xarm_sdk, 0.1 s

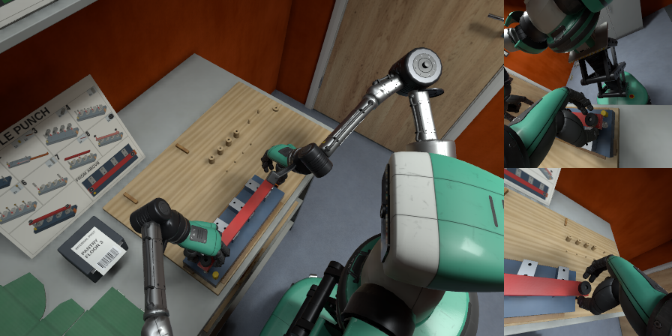R 423 -140 965, 0 -1 -100, 90 -43 0, 35, tips 15 22 125, 24 72 125, 6 72 125, -10 40 62, -21 39 56. L 427 166 964, 0 0 -100, 84 55 0, 34, tips 15 -22 125, 24 -72 126, 6 -71 126, -10 -40 62, -21 -40 56. Base. Camera 228 393 1813, 25 -50 -83, -83 -55 8
right.set_servo_cartesian([423.4, -140.1, 965.3, 179.7, 0.3, 64.6])
right.set_gripper_position(313)
right.move_thumb(14.7, 21.7, 124.9)
right.move_index(23.8, 71.8, 125.2)
right.move_middle(6.1, 72.3, 124.8)
right.move_ring(-9.8, 40.4, 62.1)
right.move_little(-21.2, 39.2, 56.0)
left.set_servo_cartesian([426.9, 166.2, 964.2, -179.9, -0.1, 123.4])
left.set_gripper_position(305)
left.move_thumb(15.2, -22.0, 124.7)
left.move_index(24.2, -71.8, 126.0)
left.move_middle(6.5, -70.9, 125.6)
left.move_ring(-10.1, -40.2, 61.7)
left.move_little(-21.5, -40.0, 55.8)
base.move(0.0, 0.0, 0.0)

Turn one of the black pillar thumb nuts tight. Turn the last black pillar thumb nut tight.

right.set_servo_cartesian([423.3, -140.9, 965.0, 179.7, 0.3, 94.6])
right.set_gripper_position(303)
right.move_thumb(14.7, 22.7, 123.9)
right.move_index(23.8, 71.6, 125.1)
right.move_middle(6.1, 71.5, 125.0)
right.move_ring(-9.8, 40.4, 64.3)
right.move_little(-21.2, 39.2, 58.0)
left.set_servo_cartesian([426.3, 166.6, 964.9, -179.9, -0.1, 153.4])
left.move_thumb(15.0, -21.6, 124.7)
left.move_index(24.2, -72.0, 126.0)
left.move_middle(6.5, -71.1, 125.6)
left.move_ring(-10.0, -40.2, 63.7)
left.move_little(-21.5, -40.0, 57.8)
base.move(0.0, 0.1, 0.0)
